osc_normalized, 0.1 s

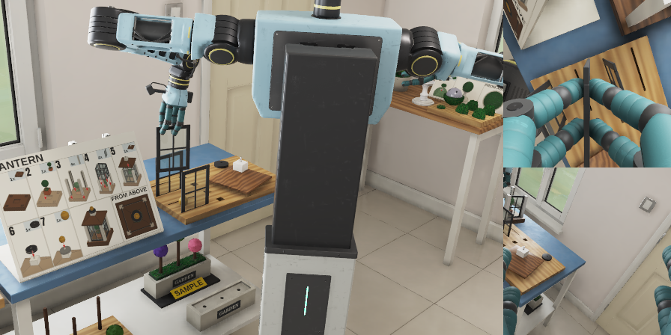R 490 -313 446, 30 95 -12, 88 -22 43, 112, tips 19 -66 131, 19 66 131, -19 66 131, -19 -66 131. L 305 404 256, -8 19 -98, 92 38 0, 0, tips 19 7 131, 19 -8 132, -19 -7 131, -19 7 131. Base. Camera -1341 139 879, 91 1 -41, 3 -100 5

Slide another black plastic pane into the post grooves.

[0.000, 0.000, 0.000, 0.000, 0.000, 0.000, -1.00, 0.000, 0.000, 0.000, 0.000, 0.000, 0.000, 0.000, 0.000, 0.000, 0.000, 0.000, 0.000, 0.002, 0.122, 0.081, -0.001, 0.006, -0.141, 1.00, 0.000, 0.000, 0.000, 0.000, 0.000, 0.000, 0.000, 0.000, 0.000, 0.000, 0.000, 0.000, 0.000, 0.000, 0.000]
